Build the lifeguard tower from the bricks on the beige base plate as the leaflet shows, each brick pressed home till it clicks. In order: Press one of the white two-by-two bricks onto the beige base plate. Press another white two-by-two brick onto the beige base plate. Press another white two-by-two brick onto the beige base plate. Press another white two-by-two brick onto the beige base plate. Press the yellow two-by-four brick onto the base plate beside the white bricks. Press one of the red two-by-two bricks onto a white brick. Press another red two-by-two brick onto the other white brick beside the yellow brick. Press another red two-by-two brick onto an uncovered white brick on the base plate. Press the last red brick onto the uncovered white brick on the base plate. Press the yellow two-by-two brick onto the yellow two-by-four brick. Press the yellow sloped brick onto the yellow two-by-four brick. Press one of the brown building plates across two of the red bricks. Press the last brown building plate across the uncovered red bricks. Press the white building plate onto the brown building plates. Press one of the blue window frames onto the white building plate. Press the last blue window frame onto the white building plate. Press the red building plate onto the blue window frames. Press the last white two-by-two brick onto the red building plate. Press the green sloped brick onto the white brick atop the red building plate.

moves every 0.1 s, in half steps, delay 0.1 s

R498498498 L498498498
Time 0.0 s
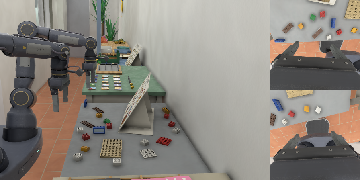C517 R425598496500600500496500400110e382525432 L442598583500600500496500400110e366527569

R498496500 L498494498
R498488500e500488500 L498486500e500488500
R496476499e500474500 L496474499e498474500
R496464497e500462500 L496464499e500462500
R498454498e500458500 L498456498e500458500
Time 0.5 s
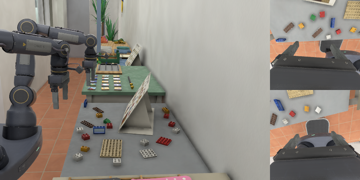C517 R425595496499600500496500400110e382523432 L442594583500600500496500400110e365525569

R498446498e498456500 L498446498e500458500
R498448500e498458500 L498446498e498458500
R496454497e500458500 L498452500e498458500
R496460497e500460500 L496458499e500460500
R498458498e500460500 L496458497e500460500
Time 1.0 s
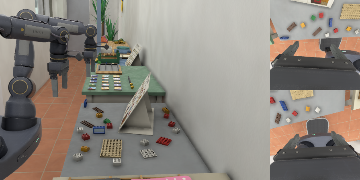C517 R425583496500600500496500400110e381511432 L442582583500600500496500400110e365513569

R498460500e500460500 L498460498e500460500
R498458500e500458500 L498458498e500458500
R498456498e500458500 L498456500e500458500
R498458498e500458500 L496458499e500458500
R496458497e500458498 L496456497e500458500
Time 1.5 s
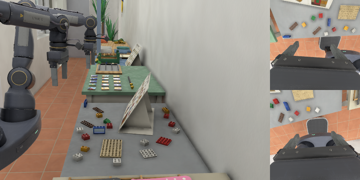C517 R425570496499600500496500400110e381500432 L442570583500600500496500400110e365502569

R496460499e500458500 L498458498e500458500
R498458498e500458500 L498458498e500458500
R498458498e500460500 L498458500e500458500
R496456497e500458500 L498456500e500458500
R496460499e500458500 L496458497e500458500
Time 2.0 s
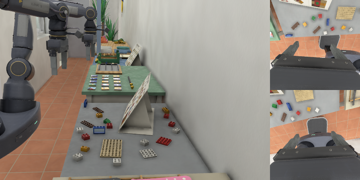C517 R425559495499600500496500400110e381489432 L442559583500600500496500400110e365491569

R496468499e502458500 L496466497e500458500
R498480498e502468500 L498478498e502468500
R498490498
hold
L496498499
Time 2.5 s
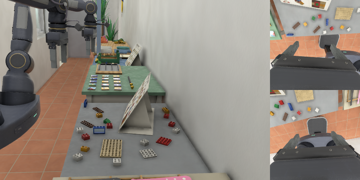C517 R425553495499600500496500400110e382480432 L442553583500600500496500400110e366482569

hold
hold
hold
B501505497
B503513491
B506523485
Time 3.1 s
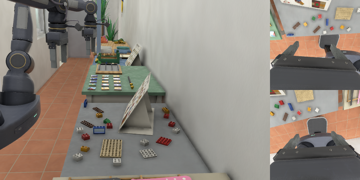C517 R425553496500600500495500400110e382480432 L443553583500600500496500400110e366482570

L499500504 B508532479
B510540473
B512547468
B514553464
B516559461
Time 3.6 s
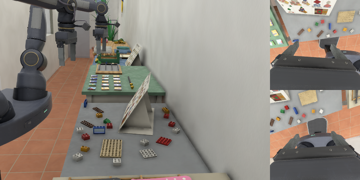C517 R432553509500600500486500401110e382480448 L457553594500600500486500401110e378482586

B517562458
B518564457
B518566456
B519568454
B518567455
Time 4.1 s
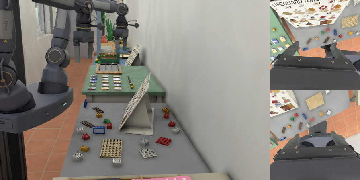C517 R446553529500600500470500405110e387480476 L485553608500600500470500405110e405482613

B517564457
B516559460
R496498497 B515553464
B513548468
B510541473
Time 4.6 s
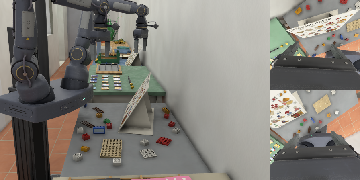C517 R462553545499600500456500410110e395480502 L512553618500600500456500410110e435482635

B508532479
B506524484
B503513491
hold
hold
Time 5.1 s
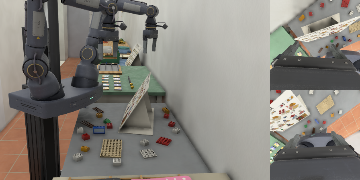C517 R469553551499600500451500413110e401480514 L524553621500600500451500413110e449482644

hold
hold
R503504484500498500460 L508512491500500500460
R507510463500496500460 L514524478498500498460
R512520439500492500460 L523540464499500496460
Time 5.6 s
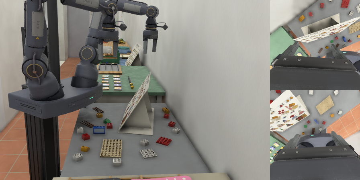C517 R469554548499600500452500412110e401480514 L525555619500600500451500413110e451483643

R514526425500490500500 L529554457499500496500
R519530412500488500460 L536566448497500495460
R522532405500486500463 L541570445497500493463
R523534401498486500500 L542574443497500493500
R524536399498486498500 L540576440497500493500
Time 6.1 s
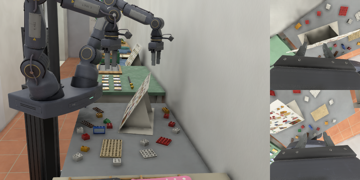C517 R475562526499600500462500408047e402482508 L535572606504600498451500413047e464485639

R522540405500486498500 L537576444495500493500
R520546404500486500500 L537578444495500493500
R521556412498486500500 L539578444497500493500
R519566420498486500500 L539578444497502493500
R516578430500486500500 L539580444497504493500
